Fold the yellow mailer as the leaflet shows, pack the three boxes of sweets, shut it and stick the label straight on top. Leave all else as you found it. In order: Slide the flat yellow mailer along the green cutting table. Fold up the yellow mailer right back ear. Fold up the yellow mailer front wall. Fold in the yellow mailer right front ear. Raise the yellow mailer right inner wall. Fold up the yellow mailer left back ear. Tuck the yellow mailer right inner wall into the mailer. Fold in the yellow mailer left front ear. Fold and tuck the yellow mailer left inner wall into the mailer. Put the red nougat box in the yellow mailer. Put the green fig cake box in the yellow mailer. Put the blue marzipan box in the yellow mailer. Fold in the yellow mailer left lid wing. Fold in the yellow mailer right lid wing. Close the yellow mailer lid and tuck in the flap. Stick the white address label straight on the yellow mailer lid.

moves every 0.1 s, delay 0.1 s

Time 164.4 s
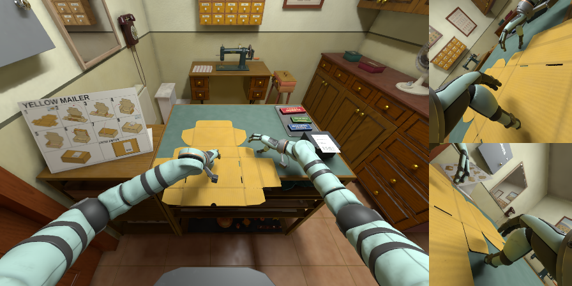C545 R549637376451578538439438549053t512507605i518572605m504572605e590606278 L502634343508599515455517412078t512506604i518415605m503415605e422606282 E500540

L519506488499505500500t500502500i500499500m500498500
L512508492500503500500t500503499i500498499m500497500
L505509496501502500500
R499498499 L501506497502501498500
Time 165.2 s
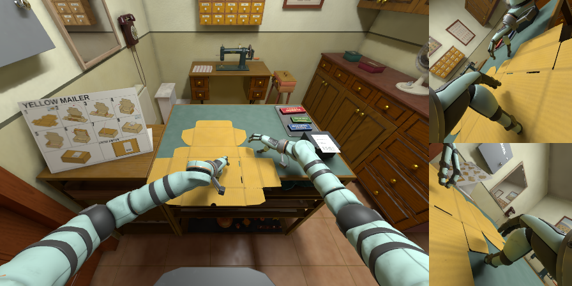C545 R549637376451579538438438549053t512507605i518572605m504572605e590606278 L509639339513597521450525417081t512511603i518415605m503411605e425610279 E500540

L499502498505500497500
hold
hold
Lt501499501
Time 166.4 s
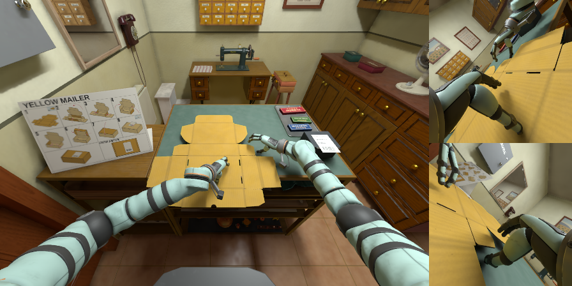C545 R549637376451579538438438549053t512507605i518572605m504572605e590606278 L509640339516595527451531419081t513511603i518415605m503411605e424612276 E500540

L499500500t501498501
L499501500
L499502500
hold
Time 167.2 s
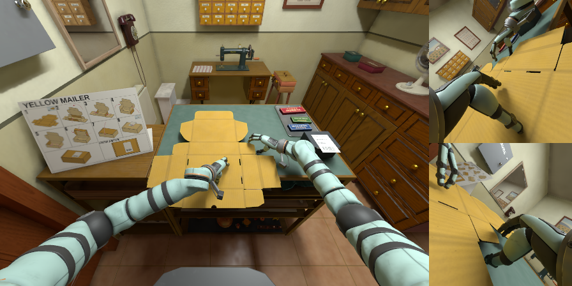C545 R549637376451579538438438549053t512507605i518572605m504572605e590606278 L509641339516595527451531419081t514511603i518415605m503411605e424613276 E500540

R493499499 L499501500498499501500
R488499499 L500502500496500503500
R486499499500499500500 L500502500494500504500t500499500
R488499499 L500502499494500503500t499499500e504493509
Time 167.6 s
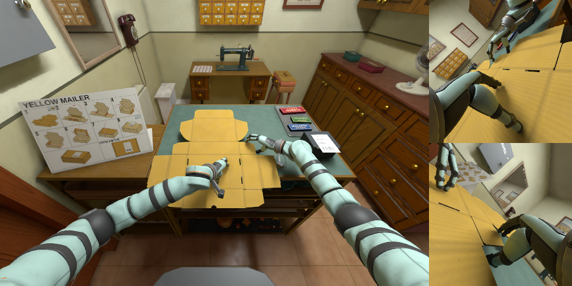C545 R545637376451579538438438549053t512507605i518572605m504572605e589606278 L509641339513597522451526417081t514510603i518415605m503411605e425612277 E500540

R491499499 L499502499494500503500
R495499499 L499502500491500505500
L500502501489500507500
Rt501501500 L501501501487500508500t499501499
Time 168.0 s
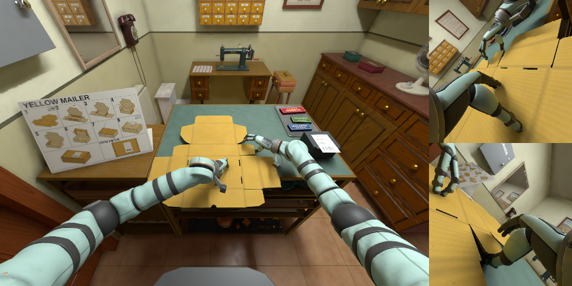C545 R542638376451579538438438548053t512506604i518572605m504572605e587607279 L509642339506599510450512414081t513509604i518415605m503410605e427609281 E500540

L500501501487501508500
Rt502501500 L499500501492503505500
L497502501497507502500t500501500m501502501
L495503502499512501500
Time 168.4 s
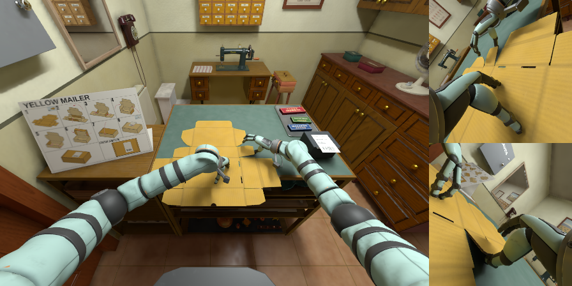C545 R542638376451579538438438548053t512506604i518572605m504572605e587607279 L509642340497600497446496416081t512510603i518414605m503409604e432604287 E500540

L494503503498515500500
L494502504498517501500m501502502
L493502504498518501500
L494503505498519501500m502501502
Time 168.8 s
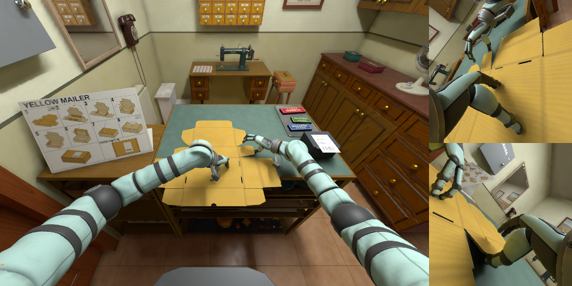C545 R542638376451579538438438548053t512506604i518572605m504572605e587607279 L507642342496600497428496430081t512510603i518414605m503411605e429601289 E500540

L495503505499519501500
L496503505499518501500
L496503505498518501500
Rt502502501 L496503505498519502500m502499501
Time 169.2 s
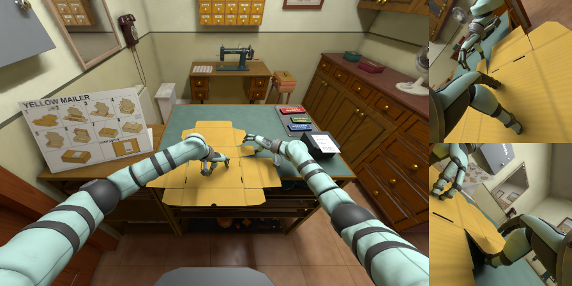C545 R542638376451579538438438548053t512506604i518572605m504572605e587607279 L505642344496600499412496452081t513511603i518414605m503413606e428597291 E500540

L497504505499519502500m502498501
L497504505499518501500
L496505505499518500500m502496500
L497506505500517499500
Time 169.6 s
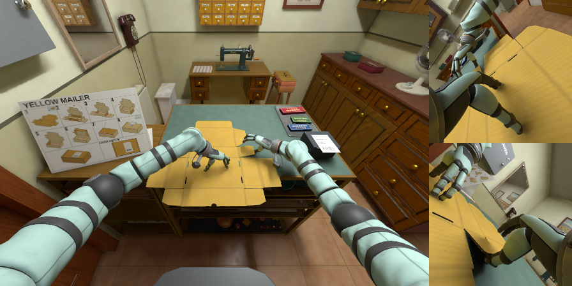C545 R542638376451579538438438548053t513506605i518572605m504572605e587607279 L504642347496600499403496478081t513511603i518414605m504413606e430595293 E500540

L498508504500514499500m502496500
Rt502502500 L498509502499509499500m501495500
L499509499499505499500
Rt502502499 L499509498
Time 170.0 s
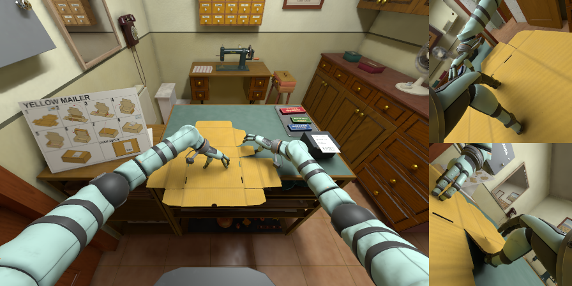C545 R543638376451579538438438548053t513506605i518572605m504572605e588607279 L503642350502600500400502495081t513511603i518414605m504412605e434594294 E500540

Lm501495500
hold
hold
R497497499501498498500
R495495497502495496500 Lm501495501
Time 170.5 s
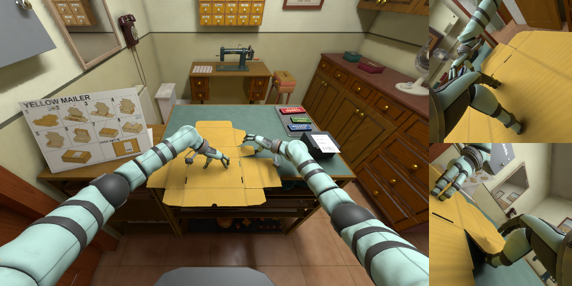C545 R542638376451579538438438548052t513507604i518572605m504572605e587607279 L503643350503600501400503496081t513511603i518413605m504411605e434595294 E500540

R492491496504492493500t502501501
R488487496504489490500
R483484496503489487500 L500508499
R480484497502490485500
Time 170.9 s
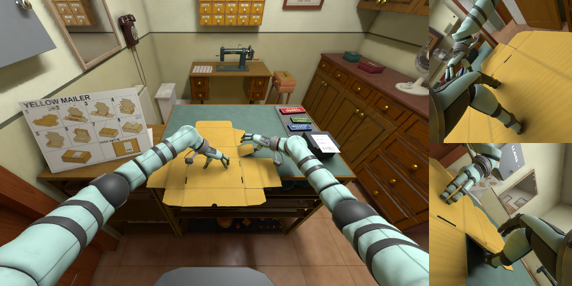C545 R539634375455582536426443537053t513506604i518572605m504572605e588604282 L503643350503600501400503496081t513511603i518413605m504411605e434595294 E500540

R477487498501492484500t502501500 Lt500499499m500495500
R475491498500494484500 Lt500500499
R473495498500495484500 Lt500501498
R472499499499496485500 Lt499503498
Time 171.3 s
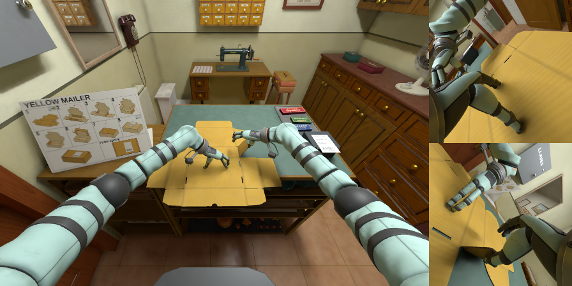C545 R530629373472590533411462526053t514506605i518572605m504572605e588597287 L503643350503600501400503496081t513510602i518413605m504411605e435595294 E500540

R473504500499497487500t501502500 Lt499504498m499495500
R474509500500498489500t500502500
R476513499500499492500
R480516499500499495500 Lm499496501
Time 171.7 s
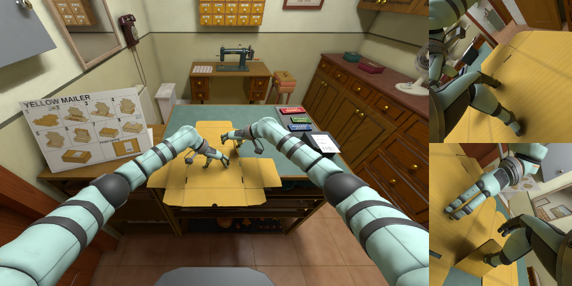C545 R518632373489594532404482521053t514507605i518572605m504572605e581592293 L503643350504600501400504496081t512513601i518413605m504410605e435595294 E500540

R487514499
R492510500t500501500
R497505500
Lm499497501
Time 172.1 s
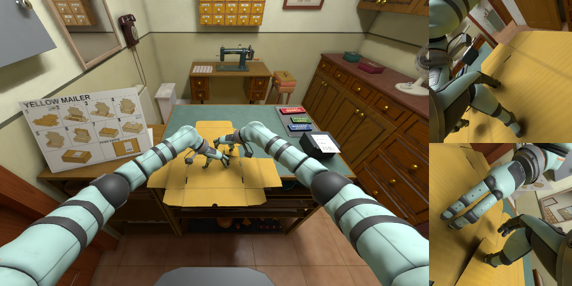C545 R512638373493595532403486520053t513507604i518572605m504572605e575593294 L503643350504600501400504496081t512514600i518412605m504409605e435595294 E500540

Rt499501500
R502498500 Lm499498501
R505493500
R510486500499501500500
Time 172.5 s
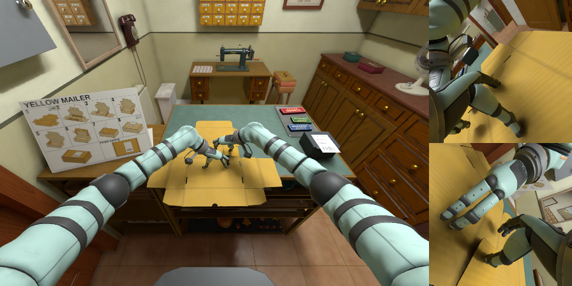C545 R512638373493595532403486520052t513507604i518572605m504572605e575593294 L503643350504600501400504496081t512514600i518412605m504409605e435595294 E500540

R519479501498504501500
R525473501498507503500e526488499 Lm499499502
R529471499498509503500e529487497 Lt501501500
R529473498497509503500t500499500
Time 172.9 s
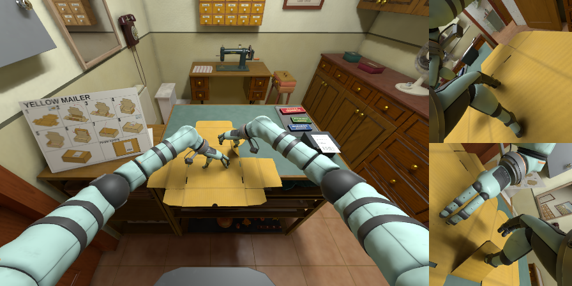C545 R519629373494595530405485526052t512507604i518572605m504572605e583589294 L503643350504600501400504496081t512514600i518412605m504409605e435595294 E500540

R523479498497508503500 Lt500498502m499499501
R516486498498506502500 Lt500497503
R509493499
Lt500497502
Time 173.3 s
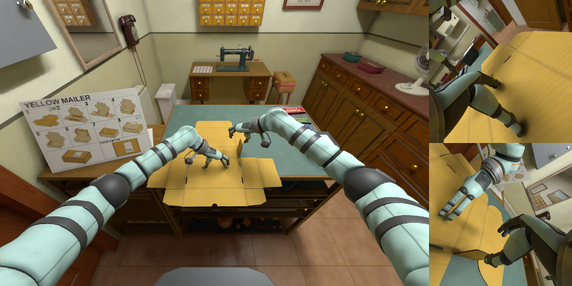C545 R528620372494596528409483538053t512507604i518572605m504572605e592586292 L503643350504600501400504496081t513513602i518412605m503410606e435595294 E500540

R501499501 Lt500496501
Lm499500500
Lt500495501
Lt500494502
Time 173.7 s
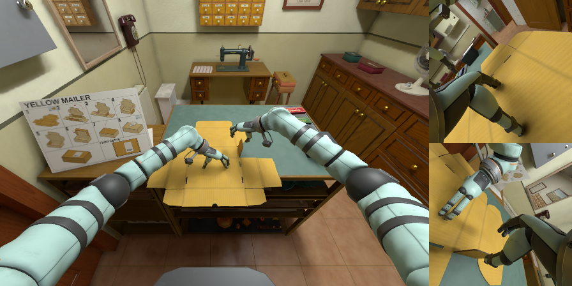C545 R529620372494596528409483539053t512507604i518572605m504572605e593586292 L503643350504600501400504496081t513513602i518412605m503409605e435595294 E500540

R502500500 Lm499501501
R502501501 Lt500494502
Lm499501502
Lt500493503
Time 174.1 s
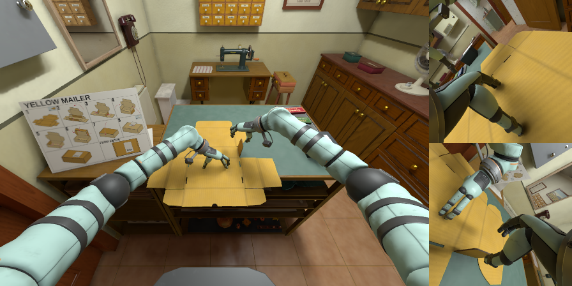C545 R529620372494596528409483538053t512507604i518572605m504572605e592586292 L503643350503600501400503496081t513513602i518412605m503409604e435595294 E500540

Lm499502502
Lt500492503
R502499499
R505498494
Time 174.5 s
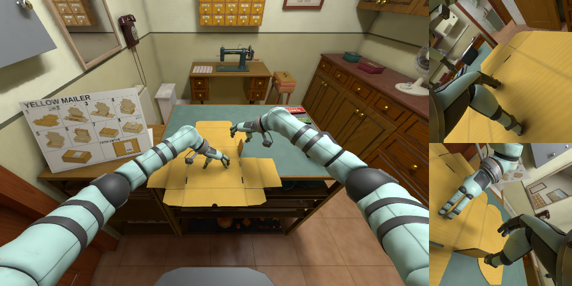C545 R529620372494596528409483538053t512507604i518572605m504572605e592586292 L503643350503600501400503496081t513512603i518412605m503409605e435595294 E500540

R508497486501499500500t501500500 Lt500492503
R512496476
R515495470502498499500t500501500i500499500m500499500 Lm499503502
R516495466503497498500t500501500
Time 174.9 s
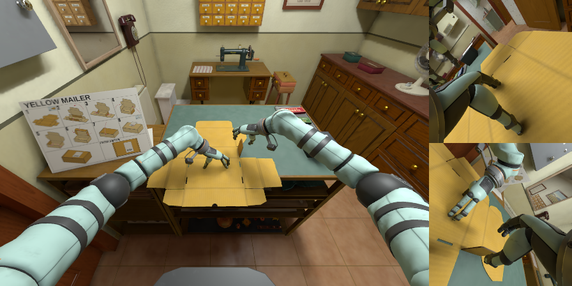C545 R532619366494596529409483538053t513507604i518572605m504572605e599586288 L503643350503600500400503496081t513512603i518412605m503409605e435595294 E500540

R514496465503497498500t500502500 Lt500492502
R509499467503496496500t500506500i500497500m500498500
R502502470504494494500t500501500i500499500m500499500
R497505472505492493500 Lm500503502
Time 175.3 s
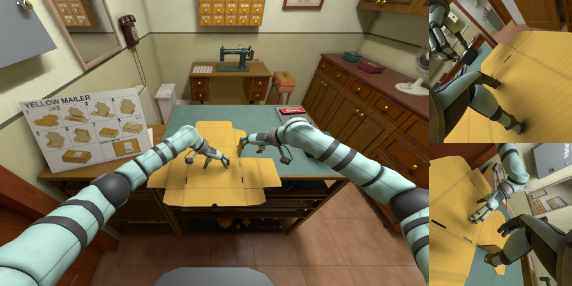C545 R538618352497594534407485532050t513509605i518571605m504571605e611586278 L503643350503600501400503496081t512510603i518412605m503410605e435595294 E500540

R494507473505491492500
R493507474506491492500t500499500 Lt501493502
R492507474506491492500i500499500m500499500
R492507474506491491500
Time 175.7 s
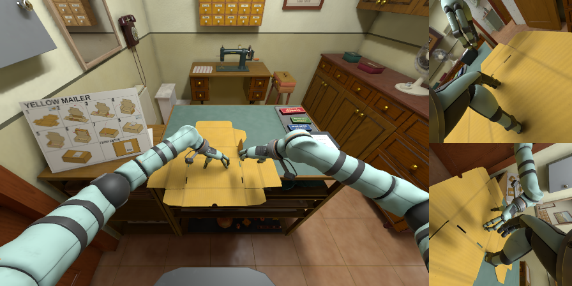C545 R536620340503590543402494519049t513509604i518570605m504570605e615587274 L503643350503600501400503496081t513510603i518412605m504410605e435595294 E500540

R493507474506491491500t500502500
R493506474506491492500t500506500i500497500m500498500
R493507474506491492500t500501500i500499500m500499500 Lm499504502
R493507474506492492500
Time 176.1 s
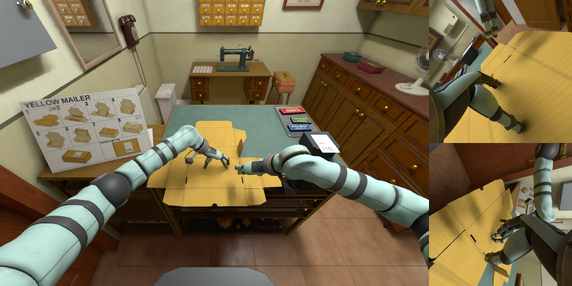C545 R533623328508585552400506506046t513510605i518569605m504569605e616588271 L503643350503600501400503496081t513510603i518412605m504410605e435595294 E500540

R493507474506492491500t500499500
R493507474506491491500
R493507474506491492500i500499500m500499500
R493507474506492492500 Lt501494501
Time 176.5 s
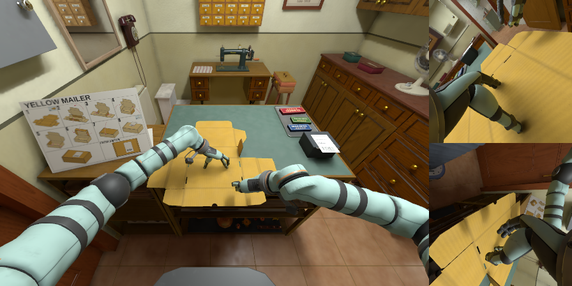C545 R530626317511578562402519494045t513511605i518568605m504568605e615591269 L503643350503600501400503496081t513510603i518412605m503410605e435595294 E500540

R493507474504491492500t500502500
R493508476500491492500t500501500
R493510480499492492500t500501500i500499500 Lm500504501
R492514485501496495500m500499500
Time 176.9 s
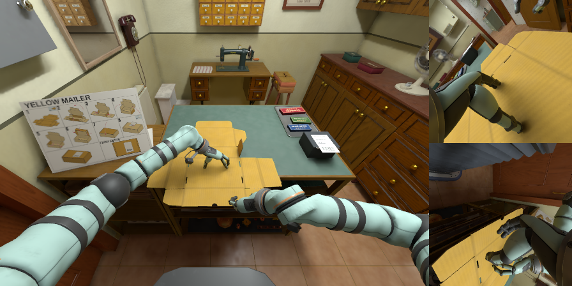C545 R526630306512572568407531483043t513512605i518567605m504568605e613595269 L503643350503600501400503496081t513510603i518412605m503410605e435595295 E500540

R492516490505500499500t500502500i500499500
R494514494509503503500t500501500 Lt500496500
R495512497512504505500 Lm499504502
R496512498513504505500
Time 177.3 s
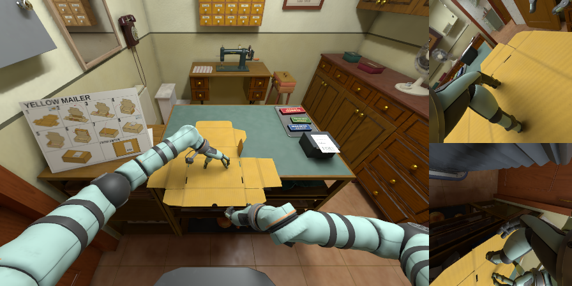C545 R523636301513567573408535484041t513513605i518567605m504567605e610603265 L503643350502600500400502496081t513509603i518412605m504410605e435594294 E500540

R495513498513504506500i500499500m500499500
R493517498512505506500
R492521498511505505500
R492519502509504505500
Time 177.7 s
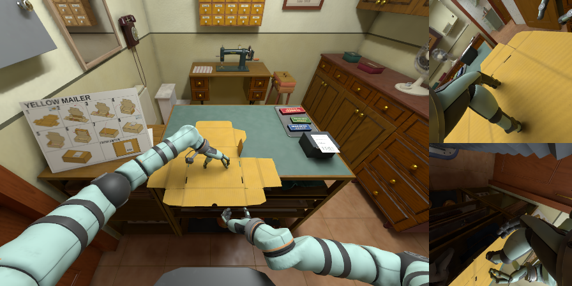C545 R520642301513553584404529497041t513513605i518566605m504566605e607613253 L503643350502600501400502496081t513509603i518412605m503410605e435594295 E500540

R493514507507503504500
R496508513504502502500
R499503515502500501500
R500500513501500501500
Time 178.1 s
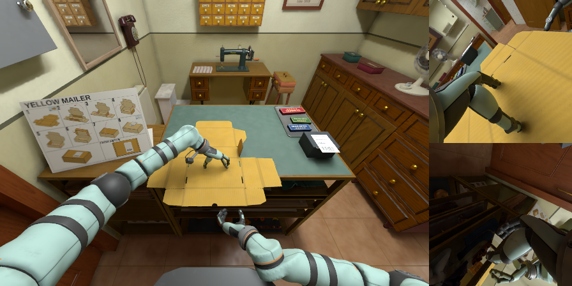C545 R518649303515545588403524504041t513513605i518566605m504566605e604618247 L503643350502600501400502496081t513509603i518412605m503410605e435594295 E500540

R500497509
R500492504
R501485501499500500500 Lm500504502
R501477503497500500500
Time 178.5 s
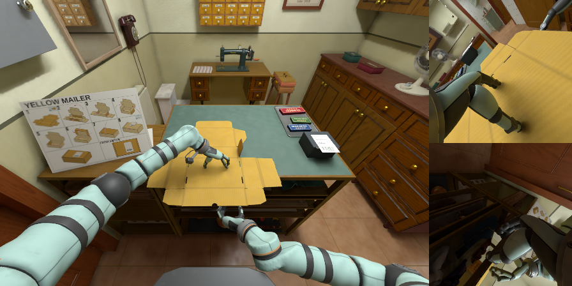C545 R517648307514544589403523504040t514513605i518566605m504566605e603617250 L503643350502600500400502496081t513509603i518412605m503410605e435594295 E500540

R500472506496500500500t498500500
R500470511495500501500t496499500
R500471516493500502500
R500475521491500502500t496499500m499499500
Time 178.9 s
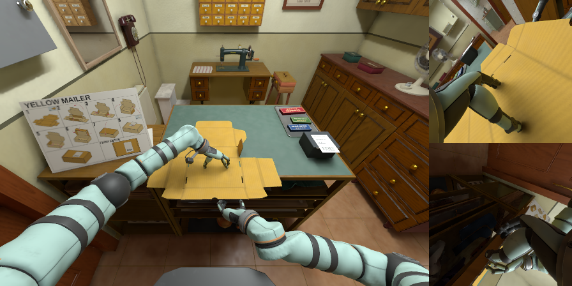C545 R517637310514549586403522503040t515514605i518566605m504566605e604614256 L503643350502600500400502496081t513509603i518412605m504410605e435594295 E500540

R500480525488500503500
R501485528486500505500t500499500
R501491529485500506500t501500500m498498500
R501498529485501506500
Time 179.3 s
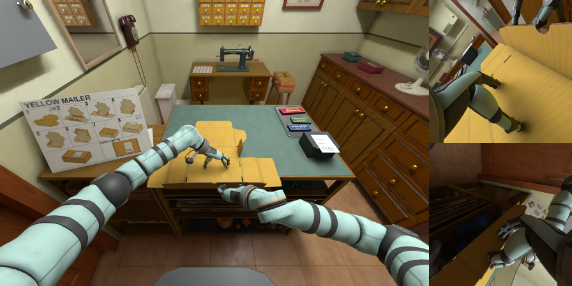C545 R517630319511564576402518499041t511513605i518566605m505567605e604605269 L503643350503600501400503496081t513509603i518412605m503410605e435594295 E500540

R502504529484501506500m498498500
R502509529484501506500m498499500
R502514528484502506500
R502519524486503505500
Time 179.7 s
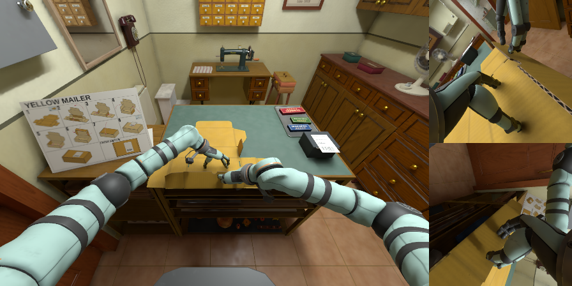C545 R517632330505581558401509495040t512513605i518566605m503565605e604597278 L503643350502600501400502496081t513509603i518412605m503410605e435594295 E500540

R501521519489502504500
R503521515493502501500
R504521513495502500500m499503502 Lt503498500
R504522513t502502500m499503503 Lm503505501
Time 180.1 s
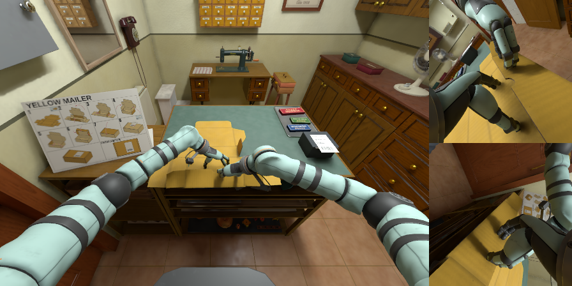C544 R516636337500589545400502496039t511512604i517564605m503562603e601595284 L503643351502600501400502496081t511507603i518412605m501409605e436595297 E500540

Rt503502500m500504503 Lt504499500
R501503507499500500500t504502501i501503501m500506504 L501503506499500500500m504506501
Rm500507504 L500503506
R500505506i500502500m500507504 Lm503505501
